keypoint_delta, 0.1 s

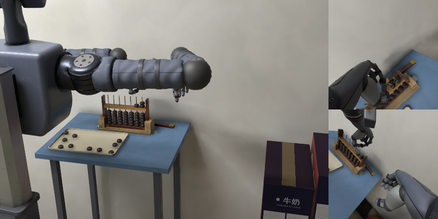R 37 630 1614, 0 100 0, 1 0 100, 33, tips 15 23 125, 21 71 125, 4 71 126, -12 72 122, -28 73 109. L -142 675 1775, 0 100 0, -41 0 -91, 9, tips 18 -31 106, 18 -63 107, 7 -45 63, -10 -43 56, -22 -42 51. Camera 1707, -1 39 92, 100 2 0

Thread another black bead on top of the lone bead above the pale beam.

R500500500501501504501501495t500500500i500500500m500500500r500500500l500500500 L500505500504499509497499493t500495498i501508497m500501500r500500500l500500500
